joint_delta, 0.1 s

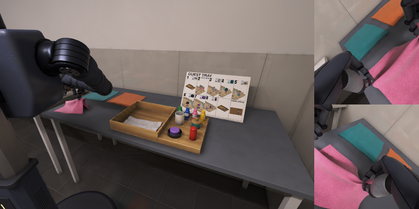R joints 52 -1 -73 83 11 -91 85, 545 97 105, 4 7 -100, 98 -22 3, 0, tips 10 39 124, 17 53 125, 6 45 62, -10 43 56, -22 42 51. L joints 48 46 -52 78 78 -53 -19, 620 260 104, -3 -8 -100, -80 60 -3, 0, tips 15 -39 124, 17 -49 124, 7 -44 65, -10 -42 57, -22 -41 52. Torso joints 760. Base. Camera -449 -551 534, 90 6 -43, 6 -100 -2

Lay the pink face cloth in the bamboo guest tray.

R513501514524507473492500t507517494i502484493r500500500l501499500 L517515498530494486532500t500498501i499499501m499501510r501501508l501502507 B500500500
